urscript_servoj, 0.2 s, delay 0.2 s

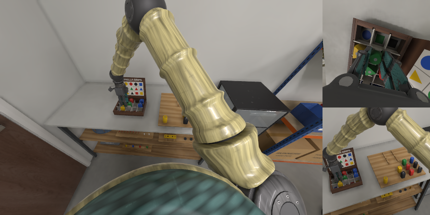R joints 125 -6 15 83 -8 -47 138, 825 -21 73, -7 3 -100, 88 -47 -8, 35. Torso joints 611. Base. Head -24 46. Camera 124 -33 660, 64 -28 -72, -41 -91 0
servoj([2.1879, -0.1020, 0.2613, 1.4500, -0.1465, -0.8139, 2.4070])
rq_move(176)
set_torso([0.611])
set_base([0.000, 0.000, 0.0000])
set_head([-0.4182, 0.7987])

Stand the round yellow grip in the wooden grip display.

servoj([2.1907, -0.1018, 0.2613, 1.4509, -0.1460, -0.8150, 2.4068])
set_base([0.000, 0.000, 0.0001])
